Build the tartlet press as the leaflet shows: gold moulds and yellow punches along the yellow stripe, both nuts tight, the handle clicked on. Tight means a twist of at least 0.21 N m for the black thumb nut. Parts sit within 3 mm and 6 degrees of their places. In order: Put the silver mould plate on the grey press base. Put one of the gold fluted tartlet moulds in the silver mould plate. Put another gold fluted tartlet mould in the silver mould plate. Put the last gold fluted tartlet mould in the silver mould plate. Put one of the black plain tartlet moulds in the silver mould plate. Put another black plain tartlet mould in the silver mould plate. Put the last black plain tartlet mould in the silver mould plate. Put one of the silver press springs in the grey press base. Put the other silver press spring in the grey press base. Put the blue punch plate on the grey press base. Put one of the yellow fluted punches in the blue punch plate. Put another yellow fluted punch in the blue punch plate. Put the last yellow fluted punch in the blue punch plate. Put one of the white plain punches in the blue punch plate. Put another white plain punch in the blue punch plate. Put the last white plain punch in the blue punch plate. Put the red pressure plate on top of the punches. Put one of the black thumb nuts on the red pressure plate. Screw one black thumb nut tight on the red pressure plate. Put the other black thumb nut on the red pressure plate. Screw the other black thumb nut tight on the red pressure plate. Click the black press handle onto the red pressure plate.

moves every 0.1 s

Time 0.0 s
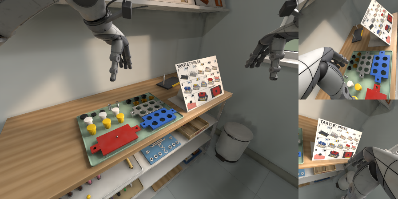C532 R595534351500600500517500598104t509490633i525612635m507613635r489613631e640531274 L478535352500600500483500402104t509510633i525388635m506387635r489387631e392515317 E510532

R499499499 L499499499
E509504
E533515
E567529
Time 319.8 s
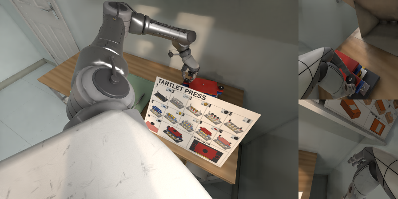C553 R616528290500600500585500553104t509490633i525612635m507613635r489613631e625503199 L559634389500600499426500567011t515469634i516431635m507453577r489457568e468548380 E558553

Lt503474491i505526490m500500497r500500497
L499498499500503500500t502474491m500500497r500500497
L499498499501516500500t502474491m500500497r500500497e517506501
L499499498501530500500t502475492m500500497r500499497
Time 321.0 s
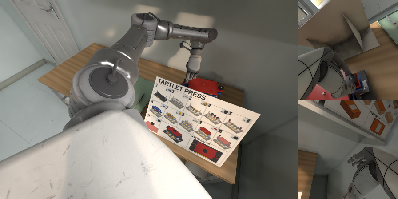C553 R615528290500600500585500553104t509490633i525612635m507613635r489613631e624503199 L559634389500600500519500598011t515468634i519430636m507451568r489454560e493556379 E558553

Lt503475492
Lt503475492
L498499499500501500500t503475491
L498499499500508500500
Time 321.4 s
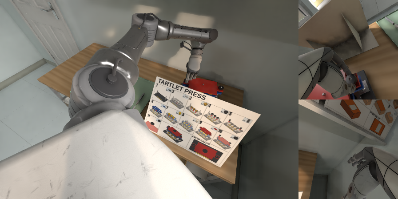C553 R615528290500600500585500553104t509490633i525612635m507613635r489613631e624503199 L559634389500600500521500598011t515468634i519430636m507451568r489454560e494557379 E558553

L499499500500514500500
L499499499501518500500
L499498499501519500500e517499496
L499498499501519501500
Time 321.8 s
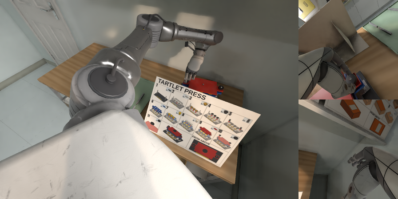C553 R615527290500600500585500553104t509490633i525612635m507613635r489613631e624503199 L559634389500600500546500589011t515468634i519430636m507451568r489454560e498557378 E558553

L499499500501517501500t503481494i501521493
L499499500500511500500t501494498i500507498
Lt500501500i501500500
L499499499501501500500
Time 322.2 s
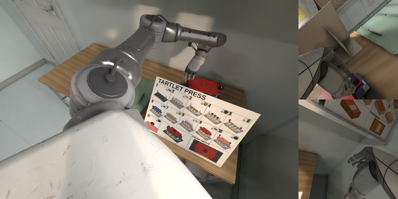C553 R615527290500600500585500553104t509490633i525612635m507613635r489613631e624503199 L559634390500600499557501582014t515470634i517428636m507451568r489454560e501557377 E558553

Lt500501500i502501500
Li501501500
Lt500502500i501499500
Lt499506500i500495499m500501504r500501503
Lt499505500i499494499m500502507r500502506
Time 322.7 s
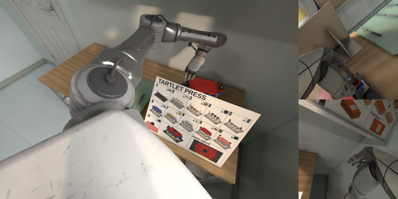C553 R615527290500600500585500553104t509490633i525612635m507613635r489613631e625503199 L559634390500600500557500582017t515472634i519426636m507451568r489454560e501557377 E558553

Li498497499m500502508r500502508
Lm500500507r500501506
Li499501500m500500505r500501505
hold
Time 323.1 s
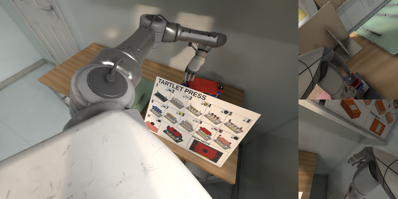C553 R615527290500600500585500553104t509490633i525612635m507613635r489613631e625503199 L559634390500600500557500582022t514476634i517422635m507453578r489456569e502557377 E558553

Lm500500502
hold
L499498498500496500500
L499498498500479500500
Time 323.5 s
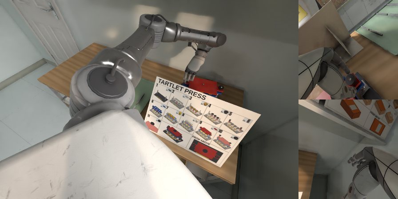C553 R615527290500600500585500553104t509490633i525612635m507613635r489613631e624503199 L559634389500600500552500585022t514476634i517422635m507453580r489457571e501557377 E558553

L499499499500463500500
L499499500500470500500
hold
L500498498500498499500
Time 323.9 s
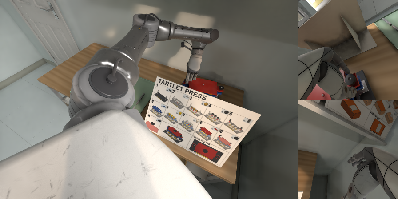C553 R615527290500600500585500553104t509490633i525612635m507613635r489613631e625503199 L560634390499600500522500598022t514476634i517422635m507453580r489457571e495557378 E558553

Lt500498500i499501500
Lt501495500i500505500
Lt501492500i500508500
Lt501490500i500510500
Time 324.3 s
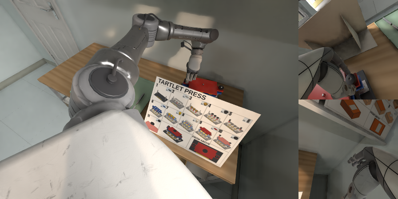C553 R615527290500600500585500553104t509490633i525612635m507613635r489613631e625503199 L559634390500600500522500598013t515470634i516427636m507453580r489457571e495557378 E558553

Lt500499500i500503500
Lt500492498i501510497m500500498r500499499
Lt501483494i503519493m500500496r500500497
Lt502477492i504524491r500500497
Lt502478492m500500497r500500497
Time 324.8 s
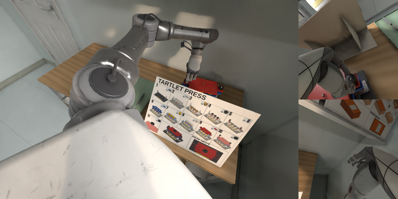C553 R615527290500600500585500553104t509490633i525612635m507613635r489613631e624503199 L559634389500600500522500598010t516468634i517429635m507453577r489457568e495557378 E558553

Lt502476492i504525491m500500497r500500497
L499498499500501500500t502476492m500500497r500500497
L499498499500507500500t502476492m500500497r500500497e511499498
L499499499500515500500t502476492m500500497r500499497
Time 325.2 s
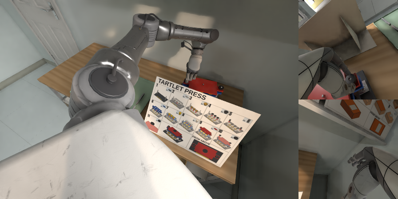C553 R615527290500600500585500553104t509490633i525612635m507613635r489613631e625503199 L559634389500600500526500597010t516468634i517430635m507453573r489457565e496556378 E558553

L499499499500519500500t502476492m500500497r500499497
L499498499500519500500t502477492m500500497
L499498498501519500500t502477492m500499497r500499498
L500499498501518500500t501483495i503520494m500499499
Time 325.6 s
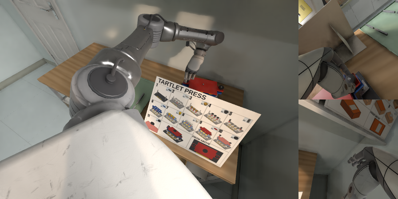C553 R615527290500600500585500553104t509490633i525612635m507613635r489613631e624503199 L559633390500600500551500586010t516467634i516429635m507453569r489455561e500557377 E558553

L500499498501512500500t500494498i501507498m500500501r500500501
Lt500501500i500501500
L500499498500502501500i500501500
Li500500499
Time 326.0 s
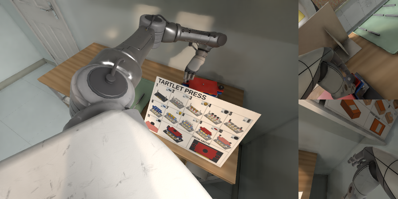C553 R615527290500600500585500553104t509490633i525612635m507613635r489613631e624503199 L559633390500600500559500581013t515469634i516427636m507453570r489455562e502557377 E558553

Lt500501500
Lt500502500i501498500
L499498498t499506500i500495500m500501503r500501502
L499498498t499506500i500495500m500500506r500501505
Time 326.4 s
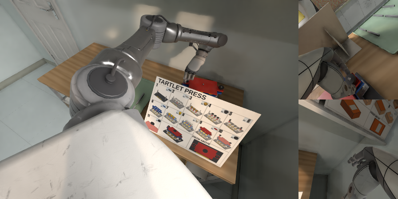C553 R615527290500600500585500553104t509490633i525612635m507613635r489613631e624503199 L559633390499600500560501580017t515472634i516424635m507453571r489456563e502557377 E558553

Li500498500m500500507r500501506
Lt500501500i500501500m500500506r500500506
hold
Lm499500502r500500502
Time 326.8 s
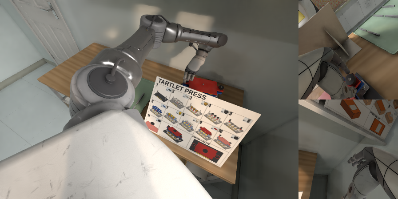C553 R615527290500600500585500553104t509490633i525612635m507613635r489613631e624503199 L559633390499600500560501580021t514476634i516422635m507454579r489456570e502557377 E558553

hold
Lr500500501
L499499498500497500500
L499499498500479499500m500500501e493498502
L499499499501463500500
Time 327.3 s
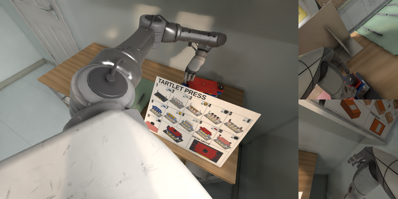C553 R615527290500600500585500553104t509490633i525612635m507613635r489613631e624503199 L559634389500600500550500587021t514476634i516422635m506454580r489456571e500557377 E558553

L499498500500470500500
hold
Lm500499500
Lt500499500
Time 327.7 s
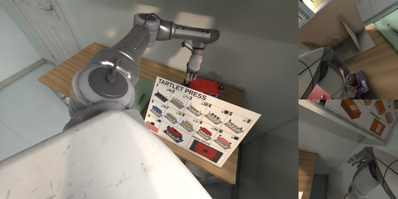C553 R615527290500600500585500553104t509490633i525612635m507613635r489613631e625503199 L560634389500600500526500597021t514476634i516422635m507453580r489456571e496556378 E558553

Lt501495500i500504500
Lt501492500i500508500
Lt501490500i500511500
Lt500499500i500502500
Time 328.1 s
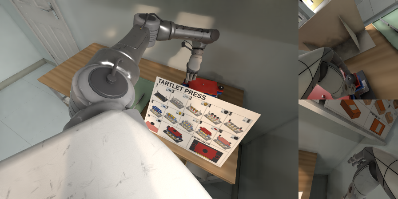C553 R615527290500600500585500553104t509490633i525612635m507613635r489613631e625503199 L559634390500600500526500597012t515469634i516428636m507453580r489456571e496556378 E558553

Lt500492497i501509497m500500499r500500498
Lt501482494i503518494m500500496r500500497
Lt502477492i504523492r500500497
Lt502478492m500500497r500500497
